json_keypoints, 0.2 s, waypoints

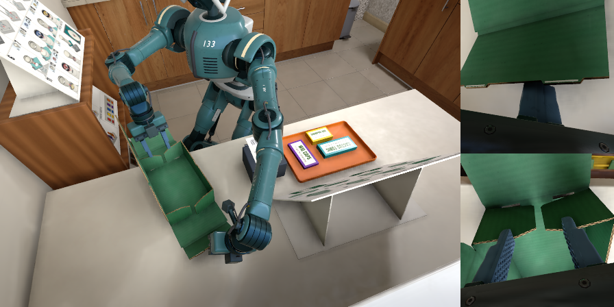R 478 130 82, 6 21 -98, -96 28 0, 55. L 587 497 20, 20 -40 -89, -69 59 -42, 0. Base. Camera 713 687 717, -46 -43 -78, -65 76 -4
{"right": {"points": [470.6, 104.6, 199.2, 513.5, 119.0, 81.9, 441.7, 140.0, 82.1]}, "left": {"points": [562.8, 544.7, 127.2, 580.3, 502.4, 15.8, 594.0, 490.6, 24.3]}, "base": [0.0, 0.0, 0.000]}

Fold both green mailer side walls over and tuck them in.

{"right": {"points": [470.5, 106.2, 188.8, 513.0, 119.2, 71.0, 440.3, 140.4, 71.5]}, "left": {"points": [571.3, 517.1, 129.1, 576.2, 476.5, 15.8, 590.1, 463.5, 22.9]}}
